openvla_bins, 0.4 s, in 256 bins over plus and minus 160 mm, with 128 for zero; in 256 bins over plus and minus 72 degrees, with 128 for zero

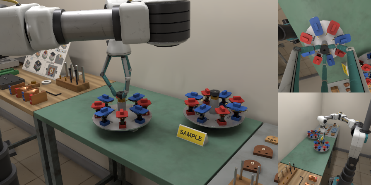R -66 3 992, 3 93 36, 100 -2 -3, 29, tips 0 -21 199, 18 9 199, -19 11 199. Base. Camera 496, -3 -93 -36

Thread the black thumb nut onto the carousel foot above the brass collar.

128 128 128 131 207 159 20 128 128 128 128 128 128 128 128 128 128 128 128
